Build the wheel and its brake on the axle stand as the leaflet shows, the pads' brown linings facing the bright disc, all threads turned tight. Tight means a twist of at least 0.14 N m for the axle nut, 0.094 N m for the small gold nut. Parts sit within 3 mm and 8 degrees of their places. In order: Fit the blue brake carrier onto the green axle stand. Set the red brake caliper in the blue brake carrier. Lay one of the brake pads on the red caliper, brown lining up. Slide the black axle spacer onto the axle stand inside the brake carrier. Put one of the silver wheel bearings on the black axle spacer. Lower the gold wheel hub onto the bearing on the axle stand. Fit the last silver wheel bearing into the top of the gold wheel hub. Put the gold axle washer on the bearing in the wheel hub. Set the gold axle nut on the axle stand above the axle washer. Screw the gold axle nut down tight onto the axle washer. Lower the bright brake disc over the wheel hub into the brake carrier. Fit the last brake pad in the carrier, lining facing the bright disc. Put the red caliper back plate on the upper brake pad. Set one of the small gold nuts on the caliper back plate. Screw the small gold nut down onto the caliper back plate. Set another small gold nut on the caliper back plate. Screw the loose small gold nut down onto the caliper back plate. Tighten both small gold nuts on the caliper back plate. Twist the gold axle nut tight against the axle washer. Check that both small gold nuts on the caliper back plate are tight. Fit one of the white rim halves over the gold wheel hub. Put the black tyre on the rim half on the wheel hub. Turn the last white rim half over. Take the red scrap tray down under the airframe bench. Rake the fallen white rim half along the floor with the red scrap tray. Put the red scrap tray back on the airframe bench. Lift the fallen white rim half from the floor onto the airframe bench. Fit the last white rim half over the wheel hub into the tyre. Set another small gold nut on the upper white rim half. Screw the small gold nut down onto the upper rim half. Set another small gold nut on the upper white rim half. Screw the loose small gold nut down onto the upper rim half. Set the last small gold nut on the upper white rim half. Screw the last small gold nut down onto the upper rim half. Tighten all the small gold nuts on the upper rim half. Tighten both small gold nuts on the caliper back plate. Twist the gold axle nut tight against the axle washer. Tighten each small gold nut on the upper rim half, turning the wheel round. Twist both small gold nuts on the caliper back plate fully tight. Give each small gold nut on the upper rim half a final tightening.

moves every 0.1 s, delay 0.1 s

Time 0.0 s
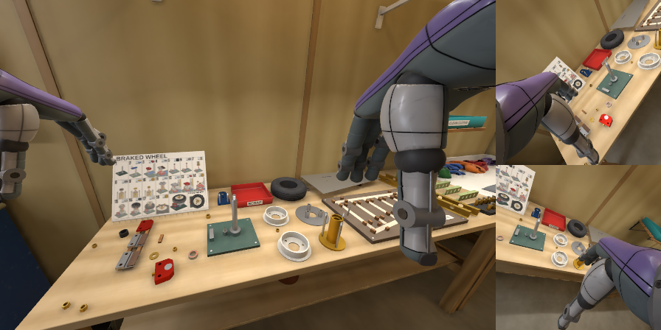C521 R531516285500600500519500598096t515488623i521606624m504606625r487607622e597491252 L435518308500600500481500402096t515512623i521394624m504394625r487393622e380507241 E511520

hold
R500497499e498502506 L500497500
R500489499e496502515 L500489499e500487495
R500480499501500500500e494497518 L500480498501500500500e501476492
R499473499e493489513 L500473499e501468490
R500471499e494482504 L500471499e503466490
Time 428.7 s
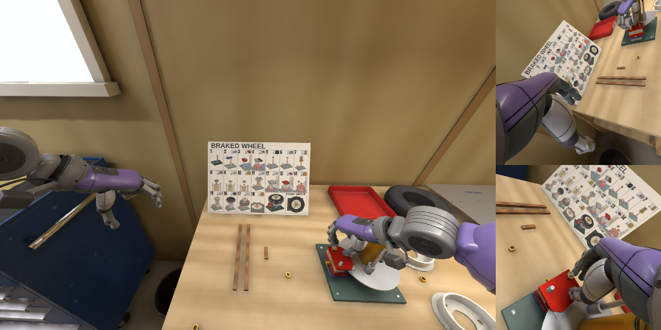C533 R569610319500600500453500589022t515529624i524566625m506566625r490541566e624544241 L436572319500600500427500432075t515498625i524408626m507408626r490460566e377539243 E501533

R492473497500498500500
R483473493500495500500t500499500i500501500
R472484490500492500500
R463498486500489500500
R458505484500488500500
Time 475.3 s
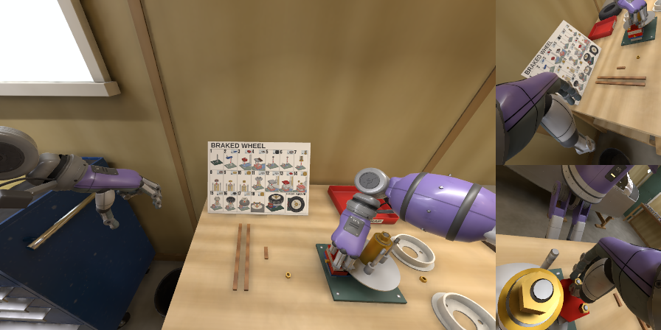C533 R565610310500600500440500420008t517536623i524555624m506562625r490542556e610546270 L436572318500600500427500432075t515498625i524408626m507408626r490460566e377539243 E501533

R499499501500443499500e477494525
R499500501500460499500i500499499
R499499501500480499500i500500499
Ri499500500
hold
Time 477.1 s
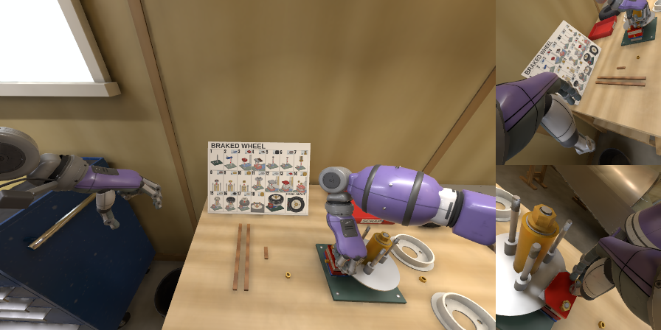C533 R565610310500600501507501400007t515536625i524555626m506560626r490540566e602545280 L436572319500600500427500432075t515498625i524408626m507408626r490460566e377539243 E501533

R500500500500530501500t501509497i499497498m500492498r500500497e511499490
R500500499500546500500
R501500500500554500500t501509497i499497498m500492497r500500497
R501500500500555501500t500510497m500492497r500500497e526498468
R501500501500555501500t500510496i498496498m499491496
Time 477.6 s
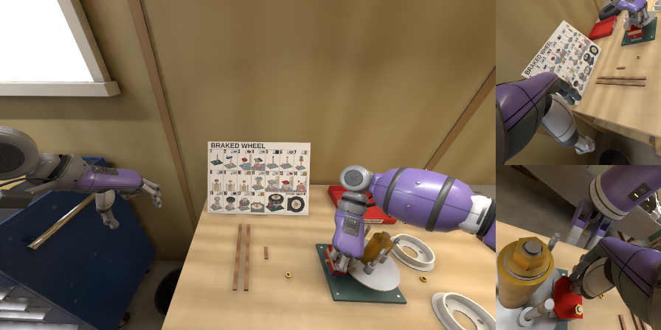C533 R565610310501600500449500414004t516538624i524553625m506560626r490540563e609545272 L436572319500600500427500432075t515498625i524408626m507408626r490460566e377538243 E501533

R501500501501555500500t500511496i498495498m499490496r500500497
R501500501501555500500t500512496i498494498r500501497
R501500502501555500500t500511496i499493498e522488457
R501500502501554500500r500501498
R502500502501553500500r500501498
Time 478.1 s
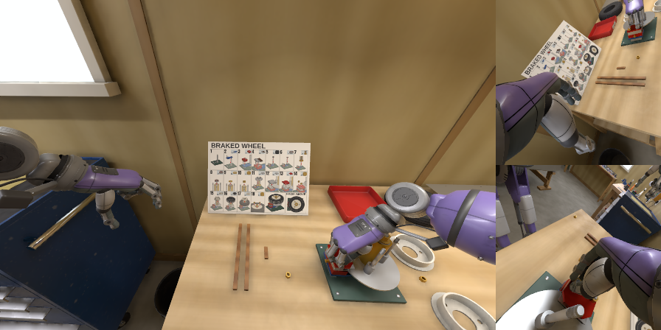C533 R565610310501600499400501495003t516539624i524555625m506561626r490541558e621542252 L436572319500600500427500432075t515498625i524408626m507408626r490460566e377539243 E501533

R502501502501546500500
R503500502501539500500
R503500502501535500500t497511496m500490496r500501499
R503501502501535499500
R503501502501534499500
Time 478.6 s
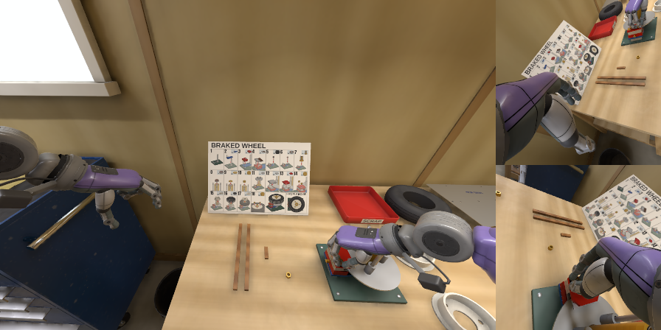C533 R565610309500600499427500569003t518539624i525555625m506560626r490542556e626538238 L436572318500600500427500432075t515498625i524408626m507408626r490460566e377538243 E501533

R503500502501535499500
R504500502501530499500
R504500502501516499500
R504500502t496512495
hold
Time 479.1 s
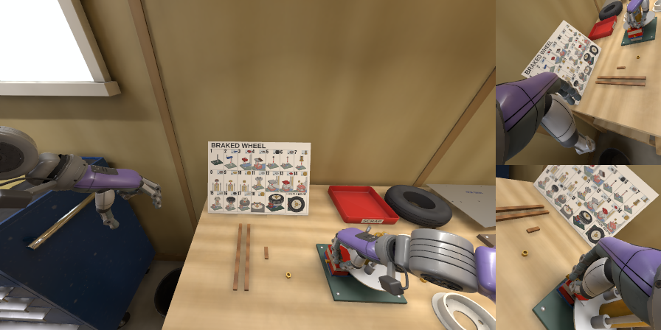C533 R564610309499600500470500595003t518538624i524554625m507559626r490543556e626539237 L436572318500600500427500432075t515498625i524408626m507408626r490460566e377538243 E501533

hold
R504500502501499498500t498507498i499497499m500495498
R505500502501497498500t500501500i500499500m500499500
R505500502500493499500t500499500i500501500m500501500
R504501501500489499500t499499500i500501500m500502500
R503501500500479499500t499499499i499501499m500503500
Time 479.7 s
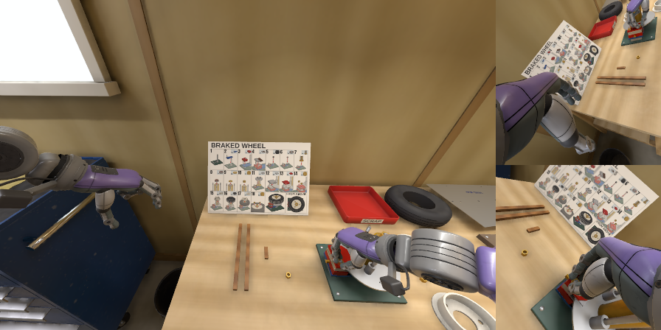C533 R565610309499600500466500594007t519536625i525556626m507559626r490543556e626538237 L436572318500600500427500432075t515498625i524408626m507408626r490460566e377538243 E501533

R502501500500470499500t499499499i499501499m500503500
R502501501500465499500t498496500i499505499m500504500r500499503
R502501501500462499500t498496500i499504499m500501500r500498506
R501501501501461499500i498503499r500497507
R500500501501460500500t499499500m499500500r500499506
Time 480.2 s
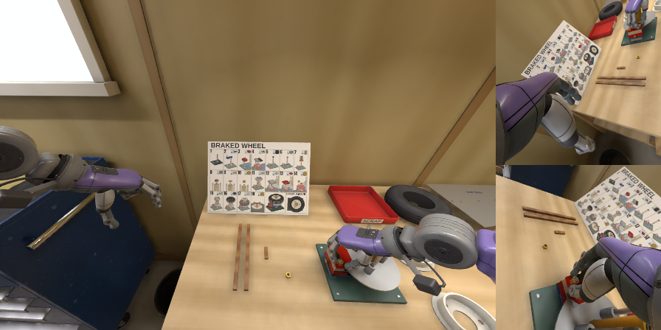C533 R566610309500600500425500566016t516532624i525563625m507563625r490542559e626538238 L436572318500600500427500432075t515498625i524408626m507408626r490460566e377538243 E501533

R499500501500455500500r500500504
R499500501499449500500
R499500501500444500500i500498500e483510541
R499500500500443500500i500502500r500500501
R500500501500442499500t500504499i501500500m500498499
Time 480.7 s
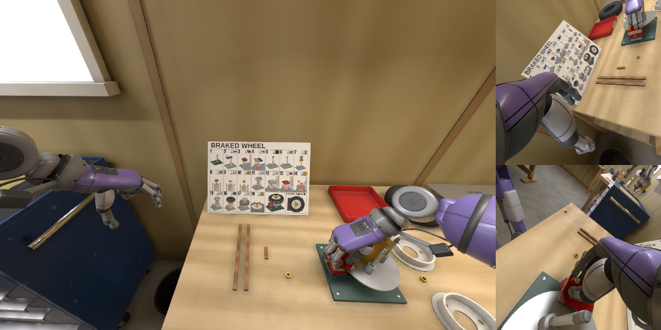C533 R566610310500600500401500488017t516531624i523564625m506563625r490541565e621543253 L436572318500600500427500432075t515498625i524408626m507408626r490460566e377538243 E501533

R500501501500442499500t499500500i501498500m501500500e472507544
R500500501500442499500
R500500500500443498500
R499500500500442498500e474499530
R499500501500445499500e478493524
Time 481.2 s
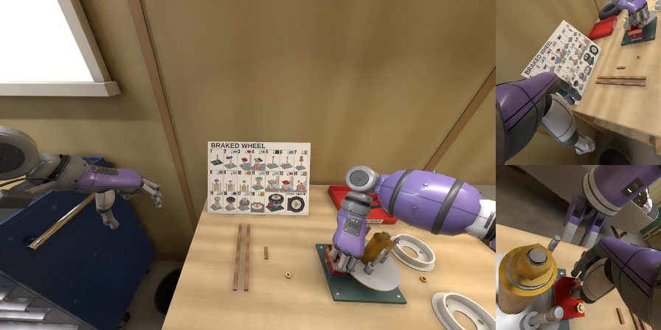C533 R565610310499600501460500409016t515531624i524563625m507563625r490541566e607546273 L436572319500600500427500432075t515498625i524408626m507408626r490460566e377539243 E501533

R500500501500461499500
R500500500500482499500
hold
hold
hold
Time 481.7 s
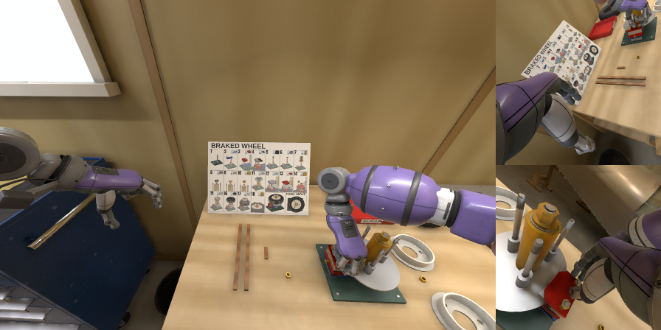C533 R565610310500600500514500401017t515531624i524562625m507563625r490541566e601545280 L436572319500600500427500432075t515498625i524408626m507408626r490460566e377539243 E501533

hold
hold
R499500501500502500500t500504500i500497501m499495500
R498500501500503500500
R498500501500504500500t500505500i500495500m500497500
R499500501500505500500t500504500i500493499m500500499
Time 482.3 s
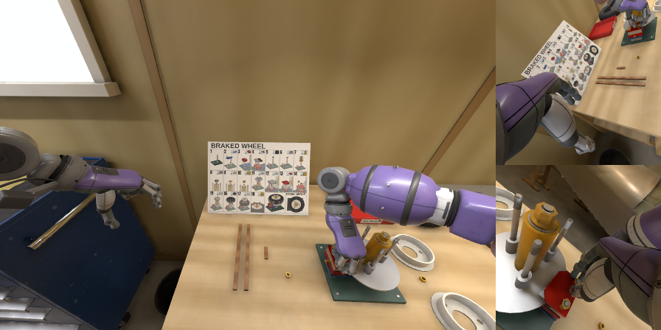C533 R565610311500600500511500401011t515535624i524560626m506561626r490541566e601545280 L436572319500600500427500432075t515498625i524408626m507408626r490460566e377539243 E501533

R500501501500509500500t500504500i500494500
R501501501500514500500t500504500i499499500
R501500500500530501500t500501500i499499500e512498490
R500501500501546501500t501505498i499495498m500495498r500500499
R500500500501553500500t502510496i498492497m500493497r500500497
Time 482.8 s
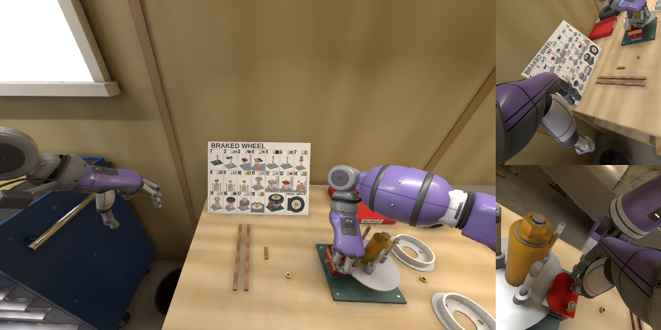C533 R565610311500600500477500403007t515538625i524556626m506563626r490541566e604545278 L436572318500600500427500432075t515498625i524408626m507408626r490460566e377538243 E501533

R500500500500556500500t502513495i498492497m500492497
R500500500500555501500r500500497e526496464
R500500500500556501500r500500497
R499500500501555501500
R499500501501555500500r500500497
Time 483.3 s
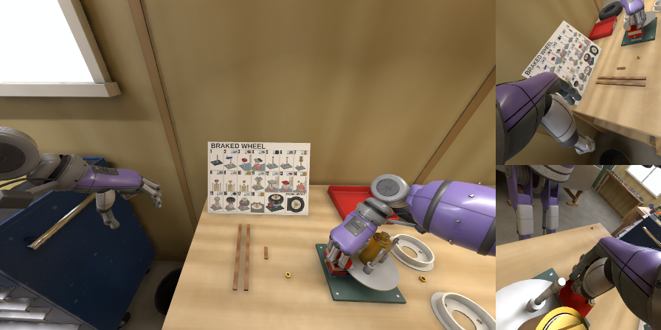C533 R565611310501600500406500467003t515539624i525555625m506561625r490541561e616544261 L436572319500600500427500432075t515498625i524408626m507408626r490460566e377539243 E501533

R500500501501554500500
R500500502501551501500r500501497
R500500502501546501500
R500500502501539500500
R500500502501536500500t502513495m499495498r500501498
